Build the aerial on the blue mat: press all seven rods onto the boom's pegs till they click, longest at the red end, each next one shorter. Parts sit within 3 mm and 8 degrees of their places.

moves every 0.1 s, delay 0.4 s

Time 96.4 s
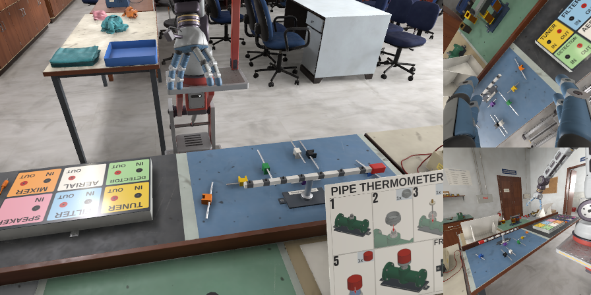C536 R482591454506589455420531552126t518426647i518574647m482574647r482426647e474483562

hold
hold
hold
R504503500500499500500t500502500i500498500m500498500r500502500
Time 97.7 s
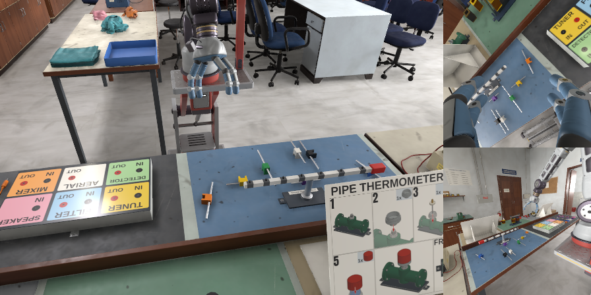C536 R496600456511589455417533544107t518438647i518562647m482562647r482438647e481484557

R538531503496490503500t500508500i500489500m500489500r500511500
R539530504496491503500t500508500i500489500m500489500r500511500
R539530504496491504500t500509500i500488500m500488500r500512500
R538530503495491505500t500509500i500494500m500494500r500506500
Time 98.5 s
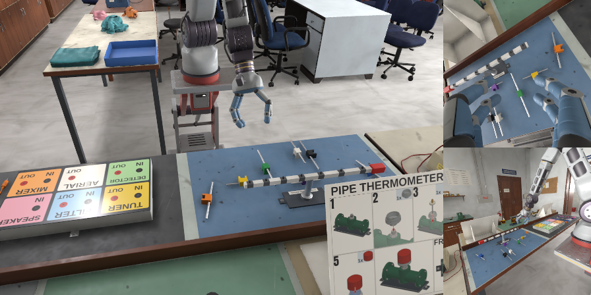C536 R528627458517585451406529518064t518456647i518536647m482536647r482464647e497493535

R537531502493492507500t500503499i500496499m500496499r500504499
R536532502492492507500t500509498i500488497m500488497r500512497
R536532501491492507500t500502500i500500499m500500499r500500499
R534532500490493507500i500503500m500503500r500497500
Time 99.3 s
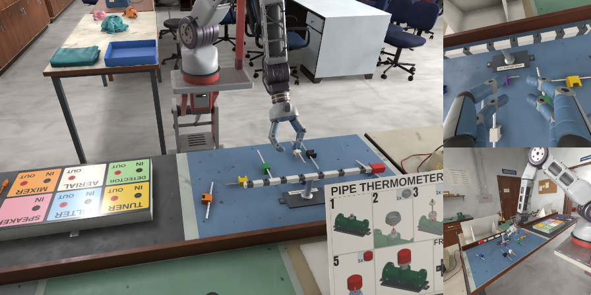C536 R559653459514578439401510490033t518473646i518523645m482523645r482477645e530514521

R503504497499499500500
R501502498
hold
hold
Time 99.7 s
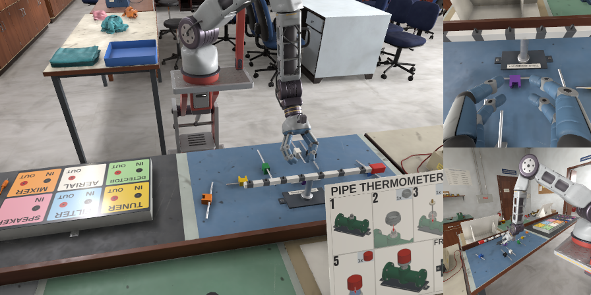C536 R570665458513571431402501483041t518471647i518528646m482528646r482472646e543528519

hold
R502508490499501500500
R504515481
R505518480500501501500
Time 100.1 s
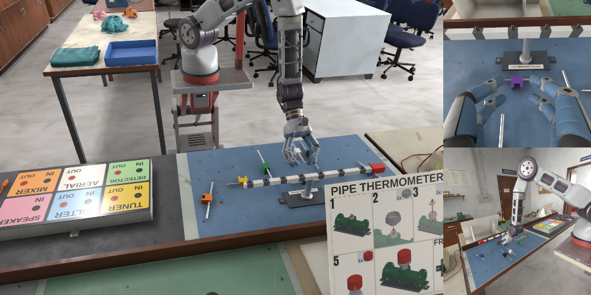C536 R571666457513571431402500482041t518471647i518528646m482528646r482472646e544530518

R504514485t500502499i500499500m500499500r500501500
R503511489t500506499i500495500m500495500r500505500
R501508492t500509500i500492500m500492500r500508500
R501504496t500504500i500497500m500497500r500503500
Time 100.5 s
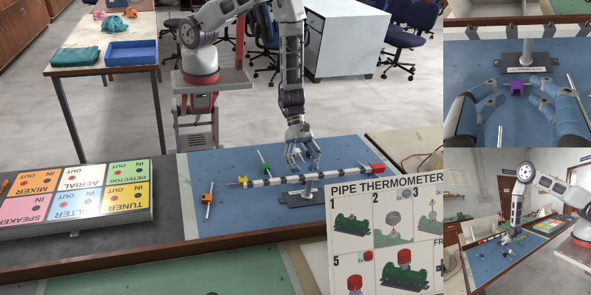C536 R572670452512570430402500483041t518471647i518528646m482528646r482472646e545533515

R500502498t500504499i500493498m500493498r500507498
Rt500501500i500499500m500499500r500501500
Rt500503501i500497501m500497501r500503501
Ri500498501m500502501r500498501
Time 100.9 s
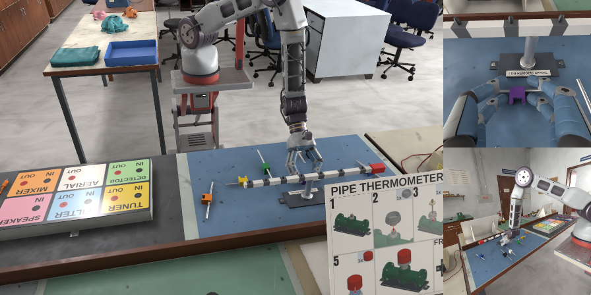C536 R572674448512571430401499483029t518478646i518523646m482523646r482477646e546539512

Rt500502499i500496499m500496499r500504499
Rt500508496i500488495m500487495r500513495
R499497504500498499500t500516493i500477490m500475490r500525490
R498493509500495499500t500516494i500479491m500475490r500525490
R496488516500488500500t500510496i500486494
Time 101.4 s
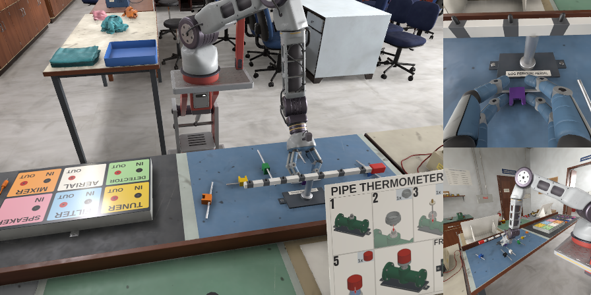C536 R572674448512571430401499483023t518481647i518520647m482521647r482479647e546539511

R494485521500481500500t500489504i500514506m500499501r500501501
R489484527500476500500t500489504
R486485529500472500500m500498501r500502501
R484487530501470500500
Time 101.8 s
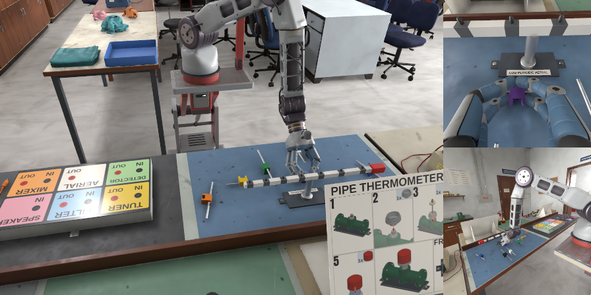C536 R572673450514570431402500480000t518493642i518504640m482519645r482481645e545537512

R482490529501469499500t500499501i500502501m500496500r500504500
R481493529501469499500r500505500
R481495528501468499500m500495499r500505499
R481498528501467500500r500506498
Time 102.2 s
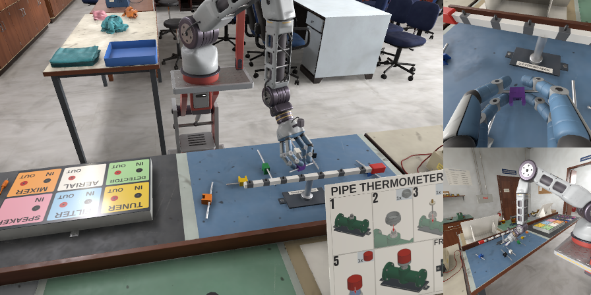C536 R569667460535570438414499450017t518483646i518516646m482521647r482479647e536529511

R480501526500467500500m500494498
R480504525500467500500
R482506524501467499500m500493498r500506498
R485510522501469500500m500493497
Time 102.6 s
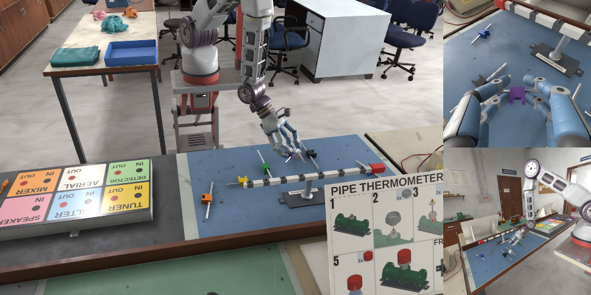C536 R562663473559570460444500417020t518482647i518518647m482521648r482480648e522524504

R488514518500473500500r500507497
R492515512500481500500m500492497
R495513507500489500500r500508497
R498508503500495500500
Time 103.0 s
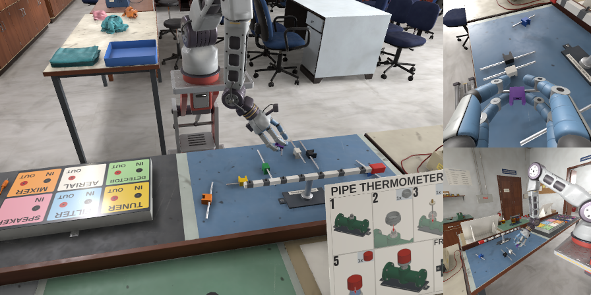C536 R555664485570571491487500401020t518482647i518518647m482520648r482480648e508525497

R500504501m500492497r500509497
R500502500m500491497
hold
R500500499r500510497
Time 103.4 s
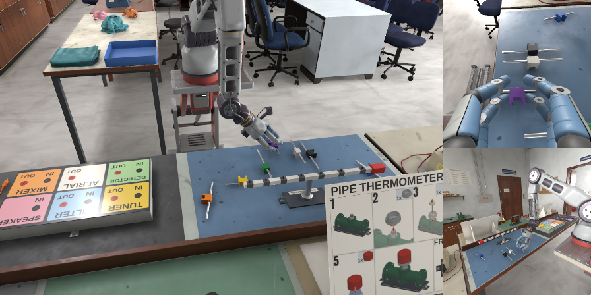C536 R551670491570571511516500401020t518482647i518518647m482520647r482480647e505531492

Rm500490497
hold
hold
R500503500m500489497r500511497
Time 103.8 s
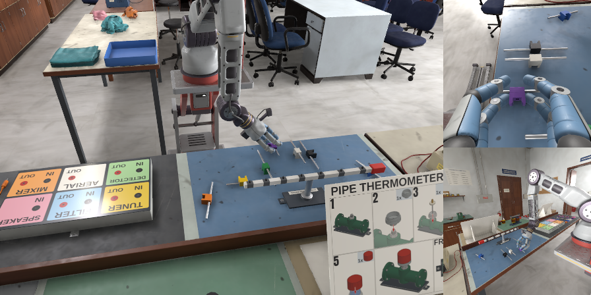C536 R551671491570571512517500402020t518482647i518518647m482520647r482480647e505532491

R500506500
R500507500
R500505500t500498500i500502500m500491497r500510496
R500503500t500495500i500506500m500495497r500506497
Rt500491500i500509500m500499498r500501497
Rt500491500i500509500m500502498r500497498
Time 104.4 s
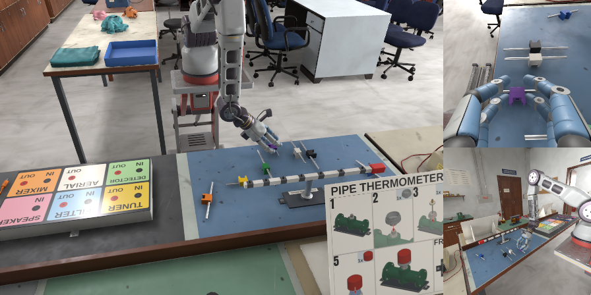C536 R551672491570571512518500402020t518482647i518518647m482520647r482480647e505533491

Rm500503498r500496498
Rm500505499r500495499
Rm500506501r500494501
Rm500506502r500495502
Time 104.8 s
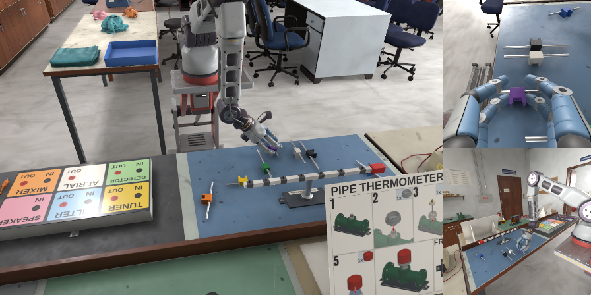C536 R551674491570571512517500402029t518477647i518523647m482521646r482480646e505535490

R496496499r500496502
R490489498
R481477496
R475470493501499499500
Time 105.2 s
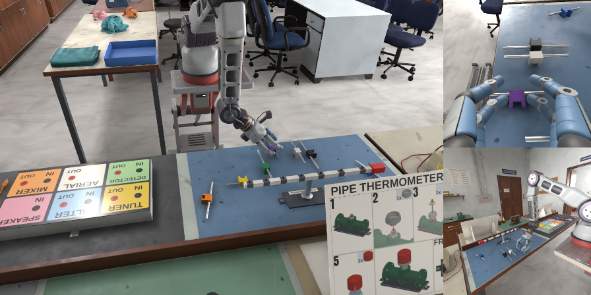C536 R551674491570571512517500402041t518471647i518528647m482525645r482475644e505535490

R477471486
R484480477501499498500
R490496463501500497500
R492511451501500497500
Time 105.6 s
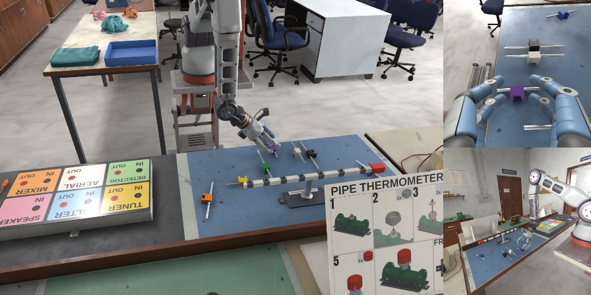C536 R547669490570571512517500402041t518471647i518529647m482529646r482471646e501530492

R489518448501499497500
R485515454
R486510467500500498500
R492505482
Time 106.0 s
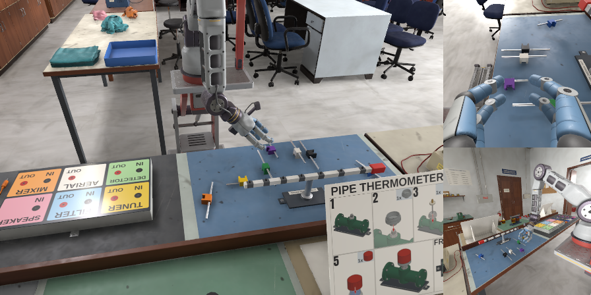C536 R539661481572568513518500402042t518471647i518529647m482529646r482471646e491525493

R497503492
hold
hold
R501500500
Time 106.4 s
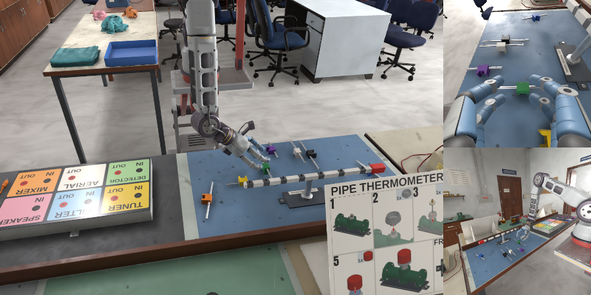C536 R533666462574566515519501402042t518471647i518529647m482529646r482471646e485536485

R501500500
hold
R501501501
R506506501499500500500
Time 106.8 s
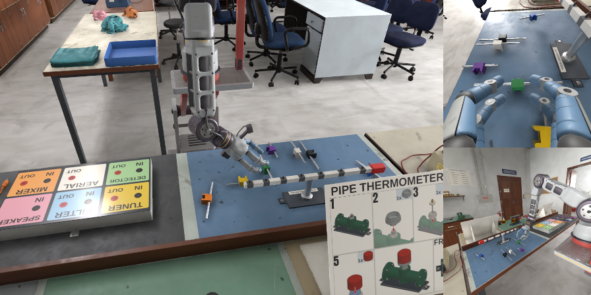C536 R533667460574566515519500402042t518471647i518529647m482529646r482471646e484537485

R512511502
R516513503499500500500
R515513504t500502500i500498500m500499500r500501500
R512511503t500506500i500495500m500495500r500505500
R508508502t500509500i500491500m500492500r500508500
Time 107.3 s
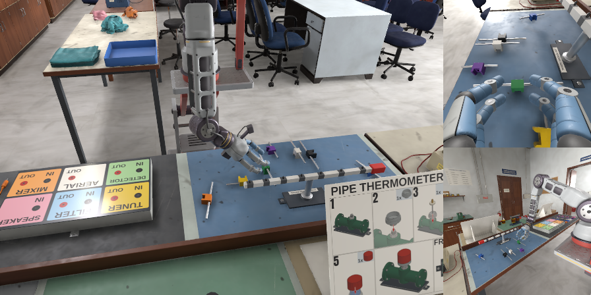C536 R534668460574566514519500402042t518471647i518529647m482529646r482471646e485538484

R504504501t500505500i500495500m500494500r500510500
R502502500t500505500i500495500m500495500r500504500
Rt500503500i500496500m500495500r500504500
Rt500505498i500494498m500494498r500505498
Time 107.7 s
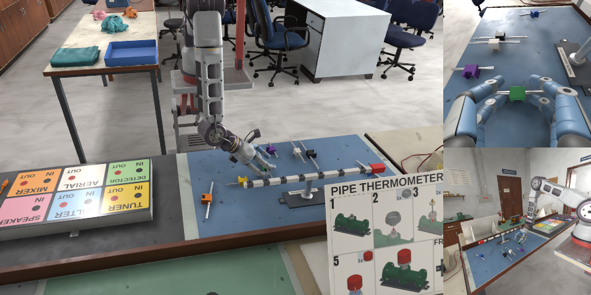C536 R540673462574566514519499402038t518473647i518527647m482528646r482472646e490542483

Rt500509496i500486495m500486495r500513495
Rt500514494i500479491m500478491r500522491
Rt500512495i500482492m500477491r500523491
R500499500i500489495m500478491r500522491
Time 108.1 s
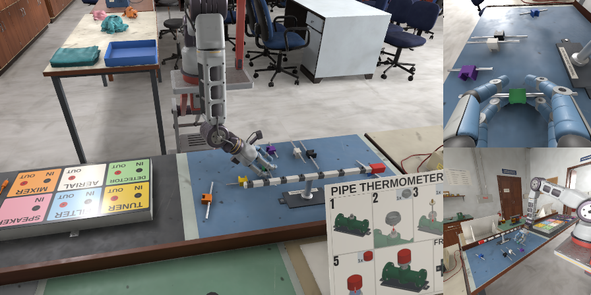C536 R541675462574566514519499402024t518480647i518520647m482521647r482479646e491543482

R501495500t500490505i500514506m500499501r500501501
R503490500m500498501
R510479498r500502501
R520468496t500497501
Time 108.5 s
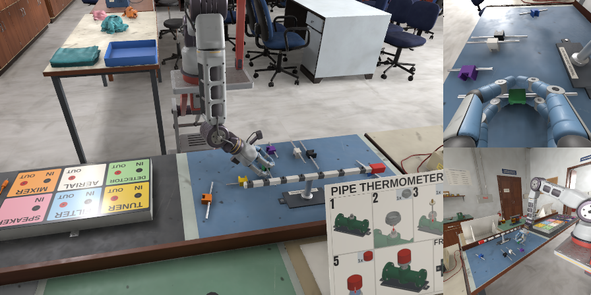C536 R541675462574566514519499402000t518492642i518504640m482519646r482481646e491543482

R531461493m500496500r500504500
R540462491m500495499r500505499
R547466489
R552471487500501500500r500506498
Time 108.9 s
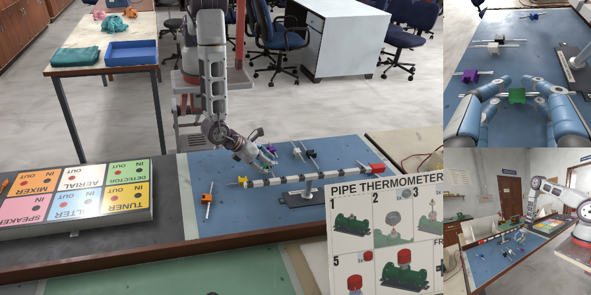C536 R543670461574566514519499402017t518483647i518516646m482521647r482479647e492539484

R554478484m500494498
R555483483r500507498
R555488481
R556490480500501500500m500493497r500507498
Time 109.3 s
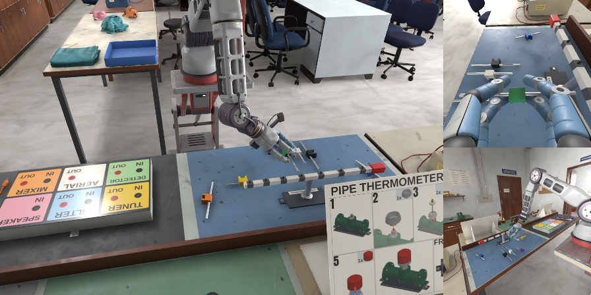C536 R559655458574566514519499402019t518482647i518518646m482520648r482479648e501529492

R555493478
R553496477r500508497
R548499476m500492497
R541500478
